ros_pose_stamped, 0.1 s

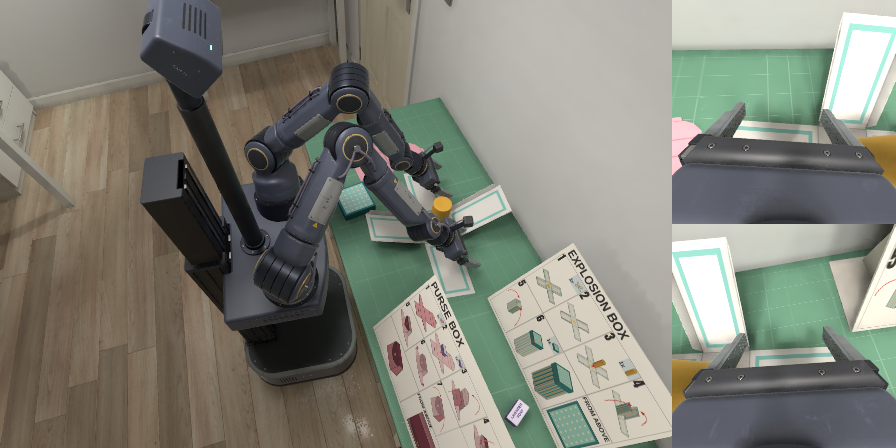R 591 -122 83, 70 -1 -71, 0 -100 1, 110. L 593 131 83, 70 0 -71, -2 -100 -2, 110. Base. Camera 172 -635 1154, 4 53 -85, 98 -17 -6
right_pose: {position: {x: 0.5909, y: -0.1223, z: 0.0832}, orientation: {x: 0.926, y: 0.001, z: 0.378, w: 0.004}}
right_gripper: {position: 0.1100}
left_pose: {position: {x: 0.5935, y: 0.1309, z: 0.0835}, orientation: {x: -0.925, y: 0.013, z: -0.379, w: 0.004}}
left_gripper: {position: 0.1097}
base: {forward: 0.0000, left: 0.0000, turn_left: 0.000}

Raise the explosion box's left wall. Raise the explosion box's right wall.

right_pose: {position: {x: 0.5927, y: -0.1319, z: 0.0864}, orientation: {x: 0.941, y: 0.026, z: 0.337, w: 0.016}}
left_pose: {position: {x: 0.5961, y: 0.1397, z: 0.0881}, orientation: {x: -0.939, y: 0.037, z: -0.342, w: 0.015}}
left_gripper: {position: 0.1093}
base: {forward: 0.0001, left: 0.0000, turn_left: 0.000}
